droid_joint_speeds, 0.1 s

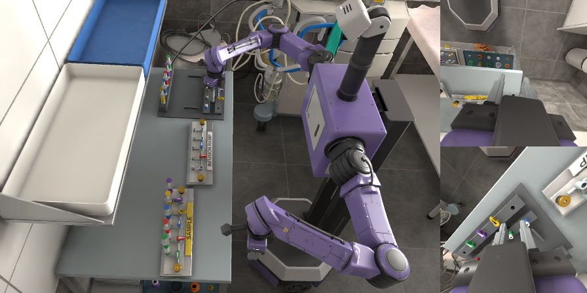R joints 70 66 110 108 -59 -115 -66, 482 -302 78, 0 1 -100, 57 82 1, 28. L joints 112 101 82 123 -39 -130 -118, 359 440 162, 0 0 -100, 12 99 0, 38. Torso joints 769. Camera 496 864 1159, -3 -63 -78, -100 0 4

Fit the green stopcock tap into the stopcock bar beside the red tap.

[-0.30, 0.39, 0.32, -0.08, 0.02, 0.04, -1.16, 0.70, 0.00, -0.01, 0.02, -0.01, 0.04, -0.04, 0.03, 0.59, -0.009]
